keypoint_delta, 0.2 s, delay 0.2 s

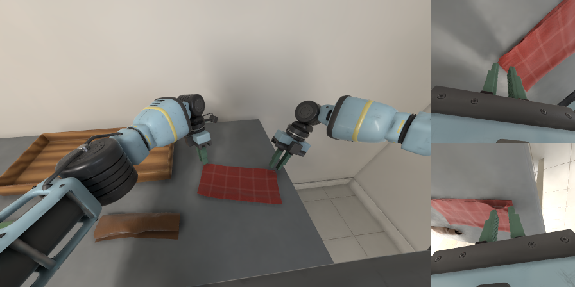R 220 474 366, -38 87 -31, 93 36 -11, 20. L -46 475 395, 17 94 -29, 49 -33 -81, 18. Base. Head -7 45. Camera 510, 0 70 71, 100 0 0

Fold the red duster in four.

R500473490518517527520510526 L490462486484513522485505525 B500500500 E501500
